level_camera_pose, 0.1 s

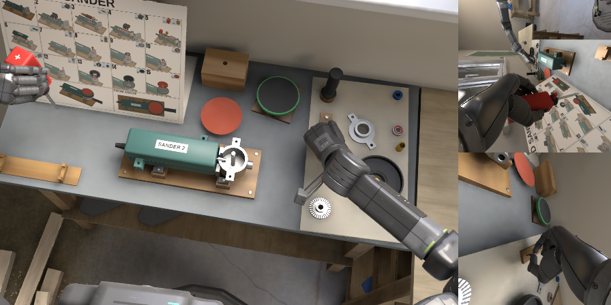R 228 1111 442, 36 91 23, -53 0 84, 0, tips 18 35 107, 19 54 108, 7 43 69, -10 41 61, -21 40 55. L -391 891 496, 34 71 62, -87 0 49, 36, tips 15 -22 124, 21 -72 125, 4 -72 125, -12 -72 121, -27 -88 110. Base. Camera 1143, 0 93 36, 100 0 0
R557778360536591523447500584000t500500500i500500500m500500500r500500500l500500500 L402723374534571562413500549036t500500500i500500500m500500500r500500500l500500500 B500500500

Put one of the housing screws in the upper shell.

R556769360536591523446500584000t500503499i501497499 L402723374534571562413500549021t502460484i500525493m501513496r501507498
